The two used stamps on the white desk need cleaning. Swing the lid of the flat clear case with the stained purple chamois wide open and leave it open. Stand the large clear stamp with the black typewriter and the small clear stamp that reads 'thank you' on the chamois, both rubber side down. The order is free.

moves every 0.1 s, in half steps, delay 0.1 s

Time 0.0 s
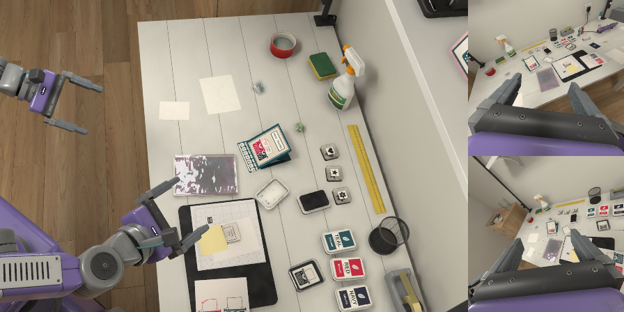C561 R494713341559544567555540426094e394653287 L436741409589546491473535411094e336657405

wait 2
R503504502497500501500
R507512507494500501500
R512518511493500503500
R517526514491498503500e529492517
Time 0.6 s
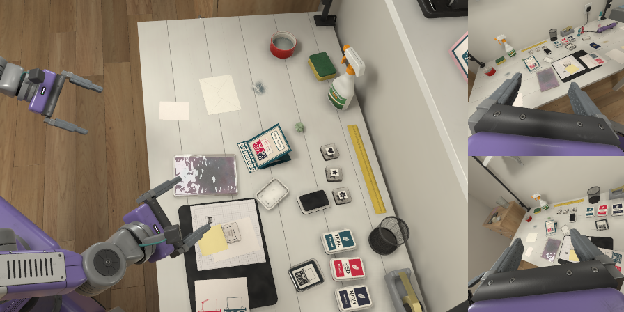C561 R495715342559546566554538425094e395653288 L436741409589546491473536411094e336657405

R520534516486498503500e538492523
R523542520483498503500e547492524
R524550526482498505500e554494524
R524558528481498507500e563498525
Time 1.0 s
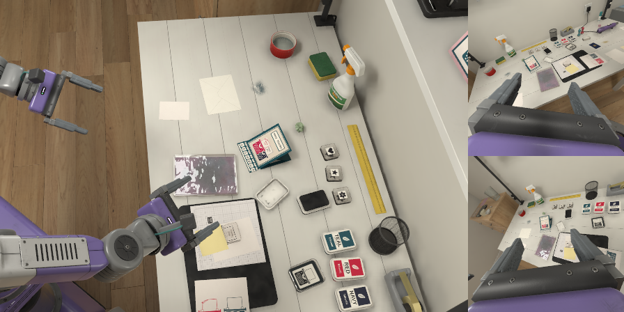C561 R500723346556555562555531422094e404651292 L436741409589545491473536411094e336657405

R525566531482496509500e570502528
R524572536482494509500e578508528
R522580539482494509500e581514526
R517586543482494509500
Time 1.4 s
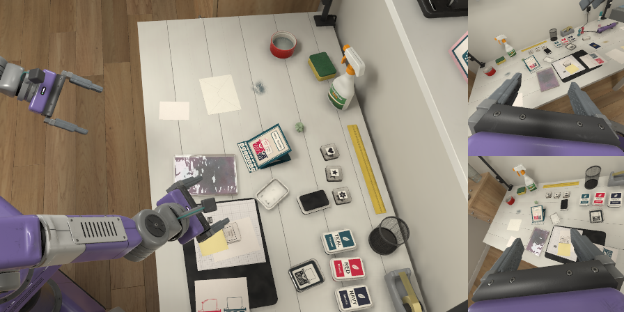C561 R504736353551566556556524421094e419652298 L436741409589546491473536411094e336657405

R512588544486494510500
R507592548488494511500e589538518
R500592550489494512500e590548512
R495590550493494514500e587556507
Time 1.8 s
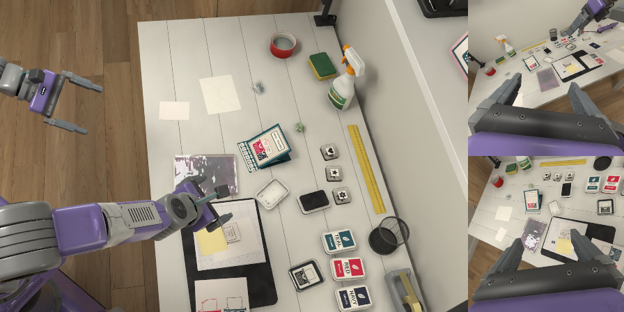C561 R507759364541577549558520421094e439658303 L436741409589546491473536411094e336657405

R489586553496494514500e584564503
R486582553497496515500e580572498
R483574554502498516500e574576494
R480568552503500517500e566582491
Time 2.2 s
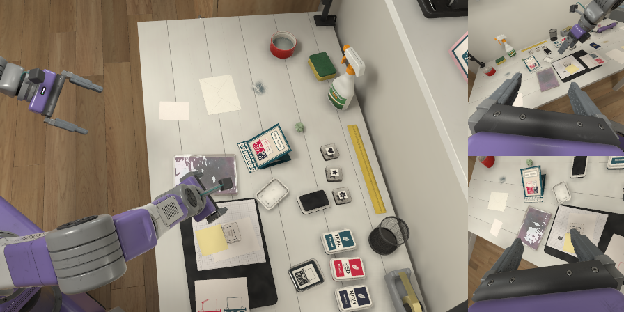C561 R505778376530582548558524422094e458673304 L436741409589546491473536411094e336657405

R480558547504502515500e556584485
R480548544507504514500e548586482
R483538544509506516500e541586479
R486532539509506516500e533586479
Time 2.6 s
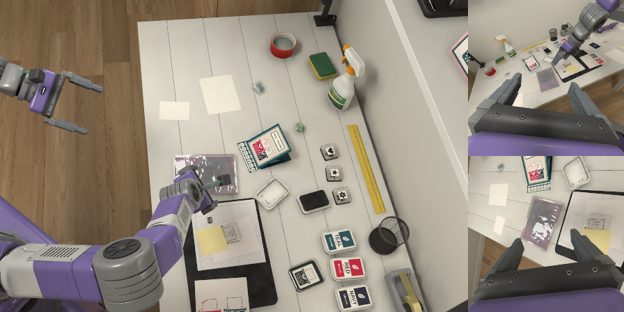C561 R501790385522583551554533422094e472691302 L436741409589546491473535411094e336657405

R491526532509508516500e526584476
R494520527509508516500e519578479
R494514523510508514500e513574480
R498510518508510513500e508566481
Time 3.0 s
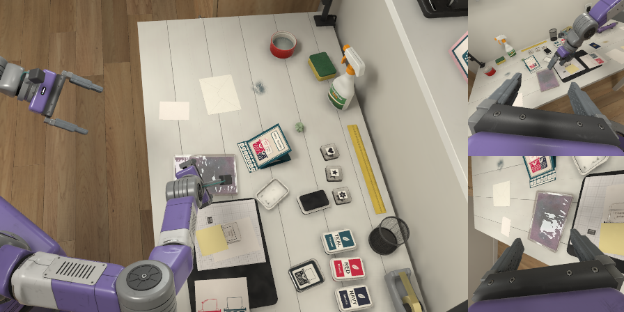C561 R498796394514582556544545422094e478710297 L436741409589546491473536411094e336657405

R500508514507510512500e504560483
R502504511507508512500e501552484
R504502508506506509500e500548486
R504502505506506506500e498538489
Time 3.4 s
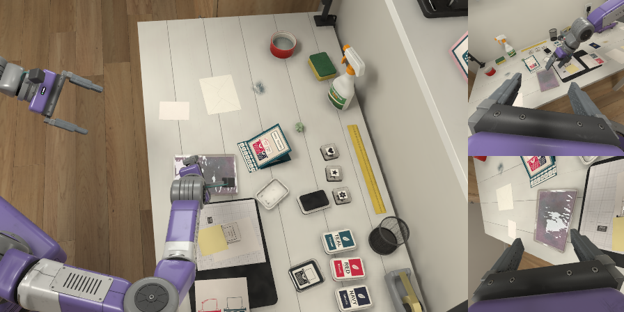C561 R498797397510580559534553422094e479723293 L436741409589545491473536411094e336657404

R502502504504504505500
R502502501502504504500e499516494
Re497510493
hold
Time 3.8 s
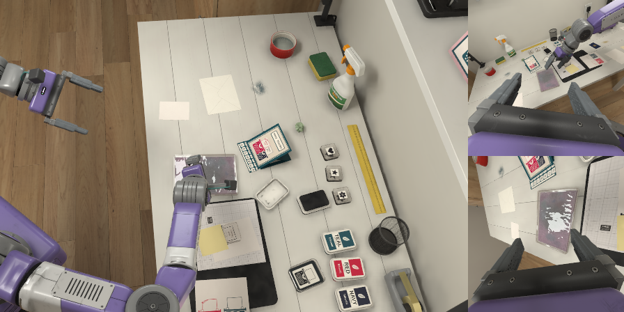C561 R499798397510579561529556422094e478729292 L436741409589546491473535411094e336657405

hold
hold
hold
hold
L501504498499500502500
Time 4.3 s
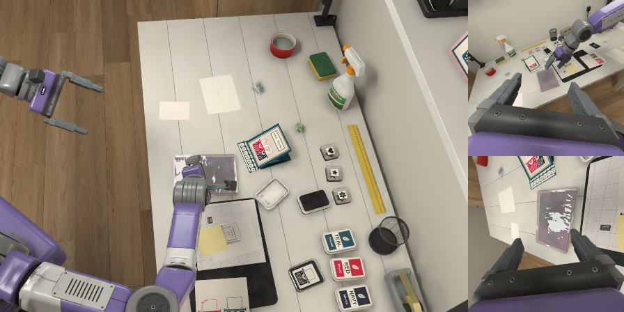C561 R499798397510579561529556423094e478730291 L436741409589546491473536411094e336657405

L503514495497502505500
L507526490492504509500
L506538487488504514500
L507548486488504518500
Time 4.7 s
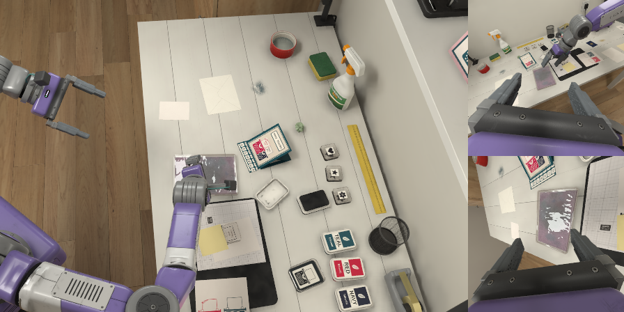C561 R499798397510579561529556422094e478730291 L437745408586549487469530410094e339658406

L509556482486504522500
L509564482483504525500e533532534
L510572485484502528500e535540541
L511576488484498528500e542544542
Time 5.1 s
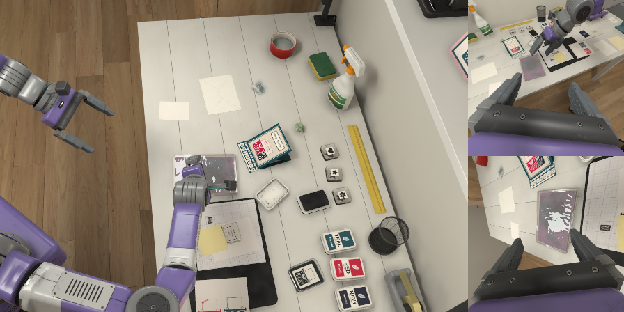C561 R499798397510579561529556422094e478730291 L439758404576562478463513408094e346663413

L513578492484494528500e543550543
L519580496487490527500e544558546
L525578502489486524500e542566545
L532576507489480519500e540572544
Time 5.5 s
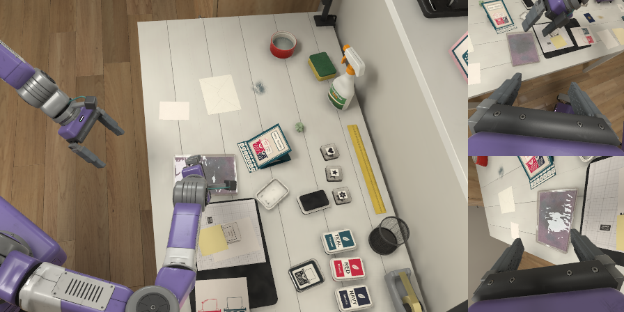C561 R499798397510579561529556422094e478730291 L443776402563574474467495406094e356675423

L540572512490474515500e536580543
L548566518492470509500e530586542
L554558524491464503500e525592538
L563548528489458495500e517596536
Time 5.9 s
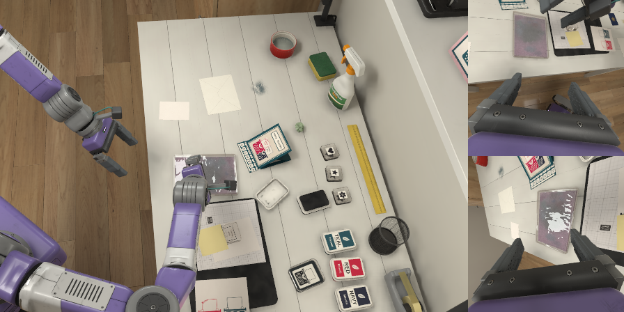C561 R499798397510579561529556422094e478730291 L452792406560578481488486402094e364692432

L567540533488456489500e514598529
L566532537486452486500e512596522
L564524541483450482500e508598517
L560518543483450479500e501596513
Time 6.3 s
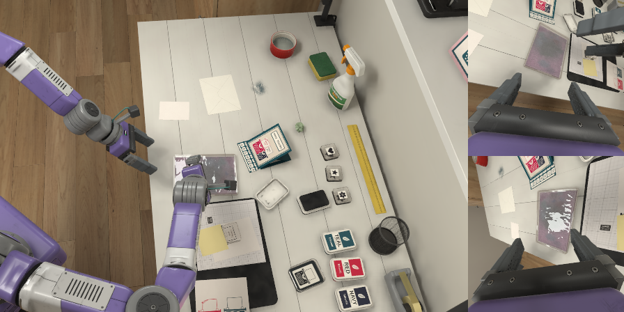C561 R499798397510579561529556422094e478730291 L465800412568573494516476404094e368713438

L551512546482450476500e500586507
L543506548482452473500e496578502
L537502546482456473500e499574497
L528502545482460476500e499566494
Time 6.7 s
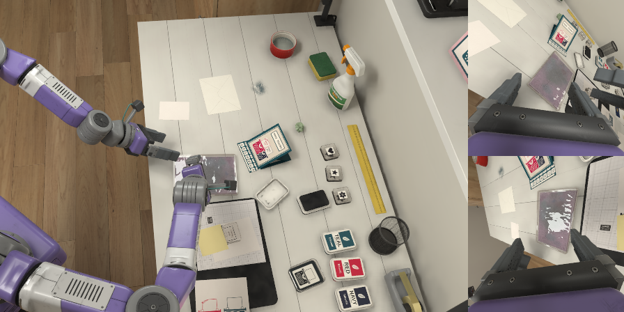C561 R499798397510579561529556422094e478730291 L477803422579560513544458421094e369732439

L518502541486464478500e497560493
L513498535489470481500e497546493
L508500527489478483500e496534495
L506500521492484487500
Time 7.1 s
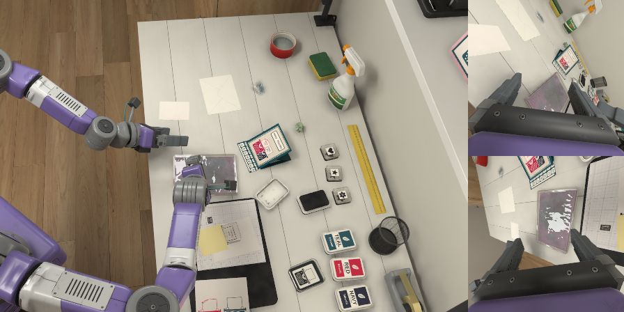C561 R499798397510579561529556422094e478730291 L482803432582548530556440442094e369744438

L503500514496490492500
hold
L499500502500498500500
L500500500
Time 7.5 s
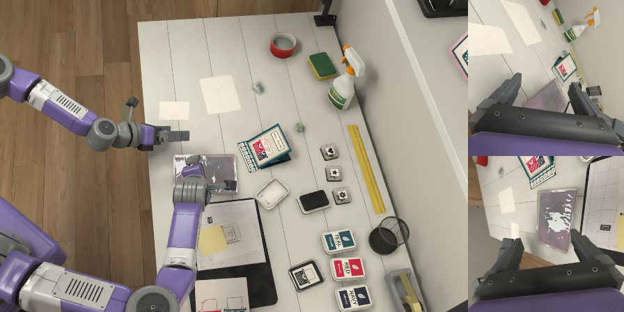C561 R499798397510579561529556422094e478730291 L482804434583545534556436448094e368748437

hold
R500500500502500501476 L500500500500500500460
R499510502501502503500 L506508499500500500460
R496524502500504507500 L516520498500500500460
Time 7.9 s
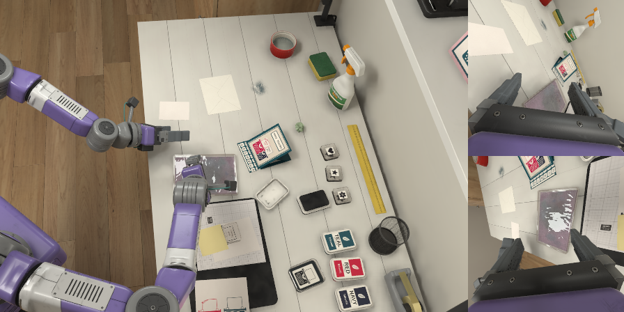C561 R499798397509579561529556423094e478730291 L482804434582546534557436448094e368748437

R495532504499506509500 L520528499500500500460
R495534504499508509500 L520528499500500500460
R494532506499508509500 L518528498500500500460
R492532504498508511500 L518528498500500500460
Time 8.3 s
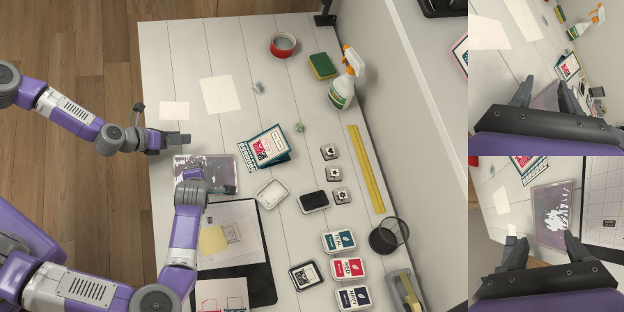C561 R498804398507579560522558421070e479734293 L486809434582546534557436448049e372752434

R494534506499506512500 L519528496500500500465
R495532504501506510500 L519526496
R496522502 L513518499
R497508501499502502500 L504508501
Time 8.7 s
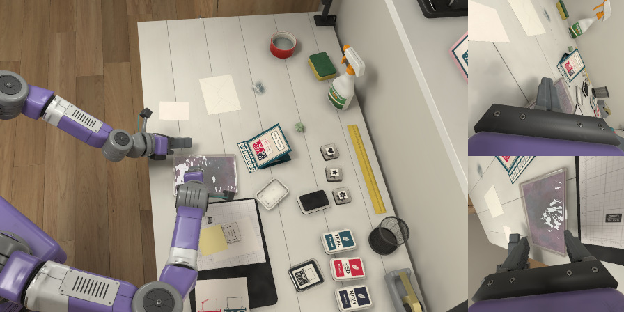C561 R496812399504580559513559420070e479739295 L491816433582546534557436448000e376757429

hold
hold
R501516503e497518501 L499512497500502500500
R498530506500502500500 L501524496
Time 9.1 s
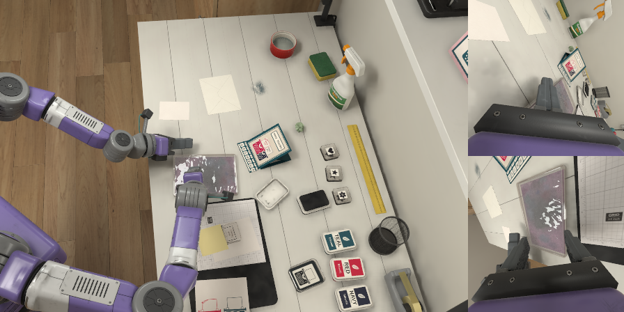C561 R496812399504581559512558420070e479739296 L491816434582546534557436448000e376758429

R497530505 L499526497
R497524505 L499520497
R498518506 L500518493
R501510510 L501516488
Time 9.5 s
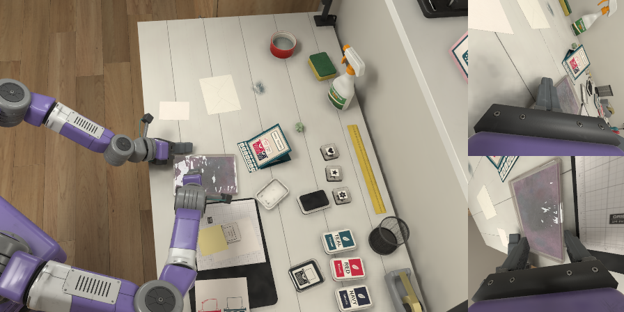C561 R496819400504581559511558420070e478744297 L491822433583546533556436448000e376761427

R500508514 L501514488
R499508519 L501514488
R498508521504500498500 L501518484499502502500
R499506523 L502520479
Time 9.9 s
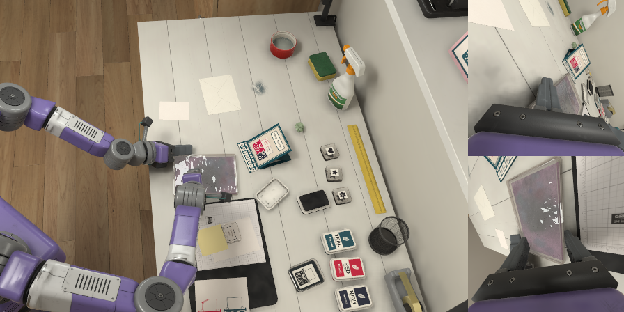C561 R496819401505582557511556418071e479744299 L491823432583544535556436448000e377763425

R499506523507498497500 L502522479
hold
hold
R496504524511498488500 L503520478
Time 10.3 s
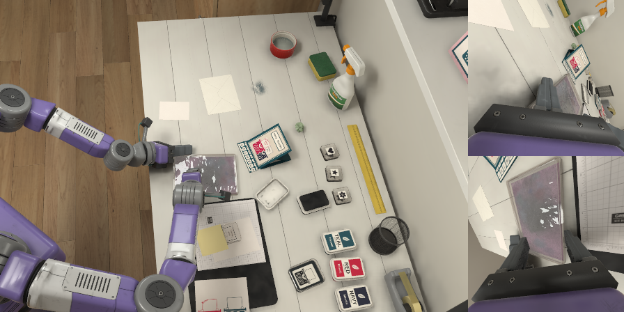C561 R496819401506583556512555417071e479744300 L491823432583543536556436447000e377764425

R493502524511498476500 L501518477
R492500523513496470500
R490502522512494467500
R490502522513494466500
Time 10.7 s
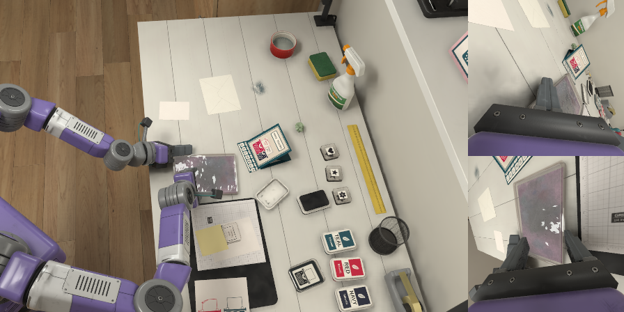C561 R495819401521580556521553418071e478746298 L491823432583543536556436447000e376764425

R490500522516492465500
R488500521518490466500
R487502520518490466500
R486502522515488467500
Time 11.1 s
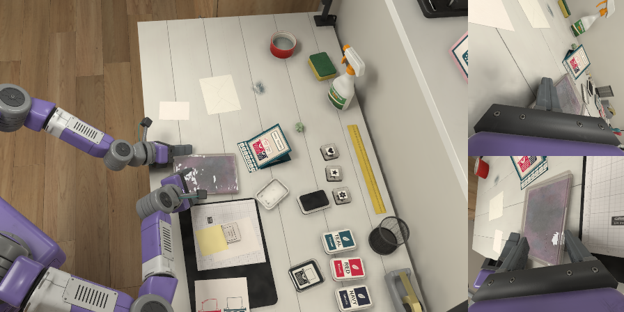C561 R493819401540569561537549421071e474758294 L491823432583543536556436447000e376764425

R486504522514486468500
R484502520513484473500
R485502519513482477500
R487500516505482489500 L503514481
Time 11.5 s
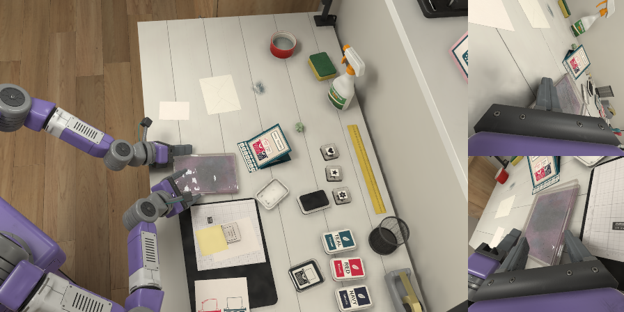C561 R492819401551555566552541425071e467769290 L491823432583543536556436448000e376764425

R492498512497482501500 L503510485
R494492508497478512500 L503506488
R494484506499480519500 L502504489
R496482507499490519500 L502502489
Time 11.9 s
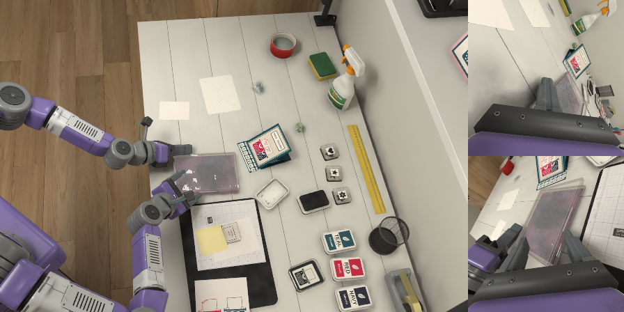C561 R491818400543558570559540430071e469763288 L491823432582545535557436448000e376763425

R498484511498500518500 L501502491
R499486512498504518500
R501486510498508518500
R503484514501518517500
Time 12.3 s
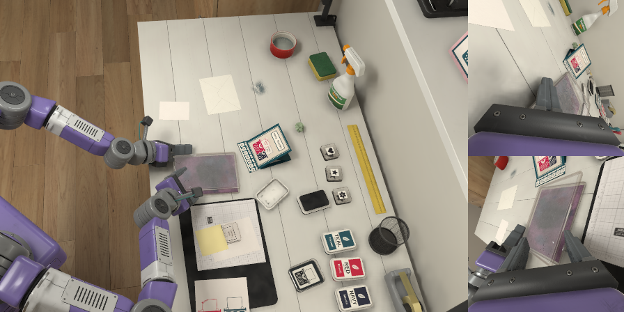C561 R492815401536565567552546428070e474754290 L491823432582545534557436448000e376763426

R505482518502528516500
R505480518502530511500 L502500494
R502480518503528507500
R502482516503520499500 L502498497
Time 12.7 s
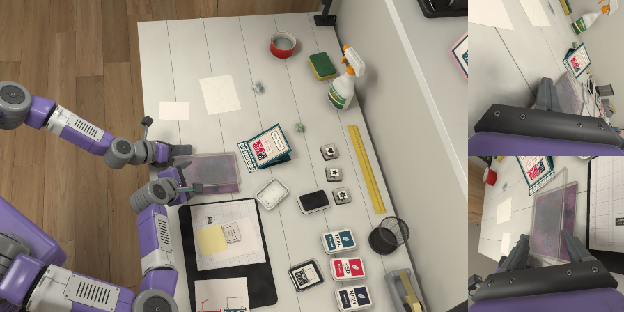C561 R493811403543568559531550419070e475754295 L491822432583545534556436448000e376763426

R500482514503512495500 L500498500
R497480515503504492500
R493476517502498489500 L499500504
R492474523499494490500 L499500504
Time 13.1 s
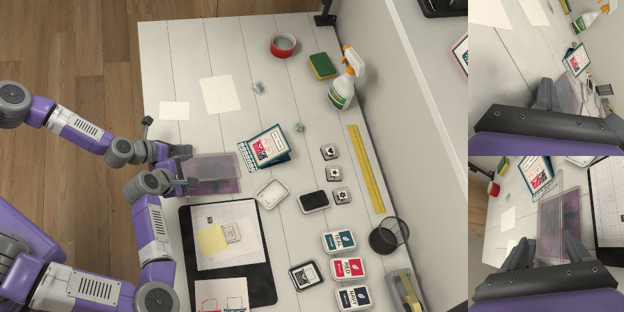C561 R493807407550565556527550418070e475757300 L491822432583545533556436448000e376762426

R493476529498496489500 L499498504
R491482535492498487500 L500498507
R490486537489500488500 L500498507
R493492524491500492500
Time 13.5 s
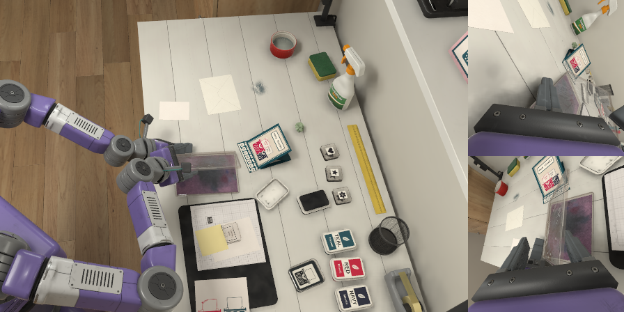C561 R491802414554563555534544417070e477755308 L491822433583545533556436447000e376762426

R497498508
L500500500
hold
hold
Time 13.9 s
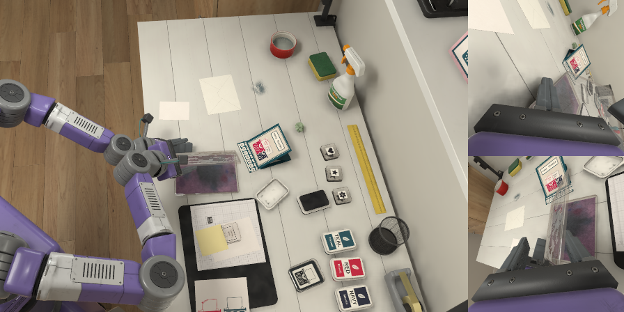C561 R490801415556563554535541416070e478754313 L491822433583546533556436448000e376762426

R498498503498500499500 L476484522e478480526
R497496508497500498500 L448466542
R494492513492498494500 L429462551
R491490518488498492500 L423464547
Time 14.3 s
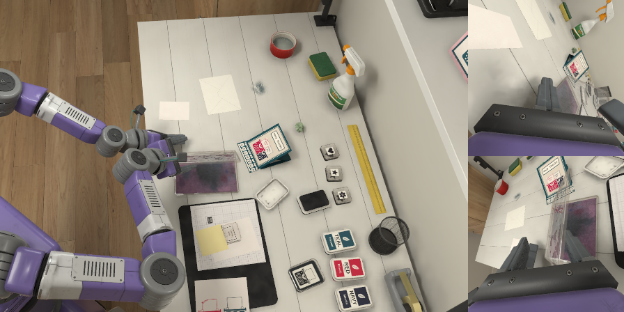C561 R490801417557564552535539415070e478754314 L483817439583545533556436448000e371758432

R486486529482496488500 L423460547502502501500
R483482539475496483500 L427456548506506502500
R483488547472496481500 L434448548509512504500e435434536
R486496546470498484500e483484590 L442438548516516506500e443416532
